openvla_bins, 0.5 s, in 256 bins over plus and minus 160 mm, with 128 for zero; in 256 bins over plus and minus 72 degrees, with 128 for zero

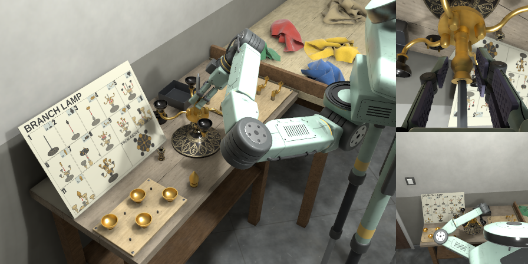R 3 -111 1387, -58 56 59, -17 63 -76, 39. Base. Camera 981, 2 -77 -64

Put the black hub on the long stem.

144 110 110 128 128 128 82 128 128 128
